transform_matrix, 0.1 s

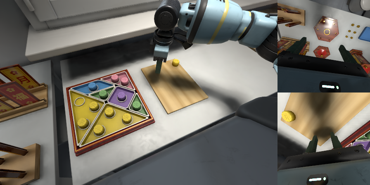R 551 -266 75, 0 0 -100, -82 58 0, 43. L 405 561 308, 0 0 -100, 0 100 0, 110. Base. Head -23 55. Camera 211 -28 455, 53 -22 -82, -39 -92 0
right matrix: -0.577 -0.817 -0.003 0.551 -0.817 0.577 0.000 -0.266 0.002 0.003 -1.000 0.075; gripper: 0.043
left matrix: -1.000 0.000 0.001 0.405 0.000 1.000 -0.001 0.561 -0.001 -0.001 -1.000 0.308; gripper: 0.110
base: 0.000 0.000 0.000
head: -0.400 0.958

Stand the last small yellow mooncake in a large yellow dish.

right matrix: -0.578 -0.816 -0.002 0.568 -0.816 0.578 -0.004 -0.323 0.004 0.000 -1.000 0.075
left matrix: -1.000 0.000 0.000 0.405 0.000 1.000 0.000 0.561 0.000 0.000 -1.000 0.308
head: -0.399 0.958
